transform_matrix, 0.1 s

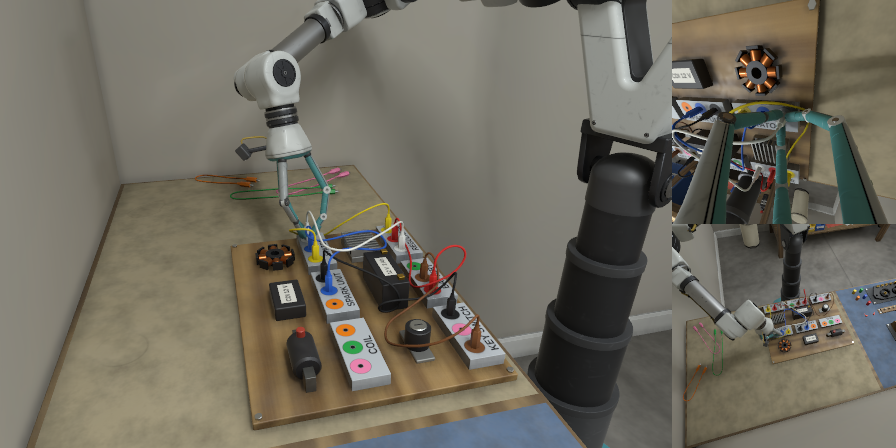R 380 -375 33, -3 29 -96, -78 -61 -15, 6, tips 0 -8 198, 3 6 197, -13 2 199. Base. Camera 785 384 474, -48 -76 -44, -85 53 0
matrix: 0.623 -0.781 -0.035 0.380 -0.743 -0.605 0.286 -0.375 -0.245 -0.152 -0.958 0.033; gripper: 0.006; thumb: 0.000 -0.008 0.198; index: 0.003 0.006 0.197; middle: -0.013 0.002 0.199
base: 0.000 0.000 0.000

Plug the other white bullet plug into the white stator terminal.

matrix: 0.623 -0.781 -0.036 0.378 -0.742 -0.606 0.288 -0.374 -0.247 -0.153 -0.957 0.034; gripper: 0.017; thumb: 0.000 0.010 0.191; index: -0.015 -0.009 0.188; middle: 0.015 -0.008 0.187
